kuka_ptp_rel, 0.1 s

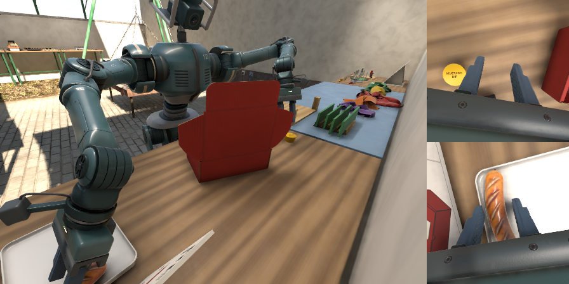R joints 96 41 -124 45 -96 71 -90, 597 -548 40, 7 -50 -86, -99 -15 1, 42. L joints 119 54 -118 116 -92 64 -134, 477 209 128, 35 -10 -93, -28 -96 0, 40. Torso joints 329. Base. Camera 874 -466 398, -70 55 -46, 60 80 3

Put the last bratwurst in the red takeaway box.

R: PTP_REL {A1 -0.13, A2 0.47, A3 -0.16, A4 0.91, A5 -0.31, A6 -0.34, A7 0.66}
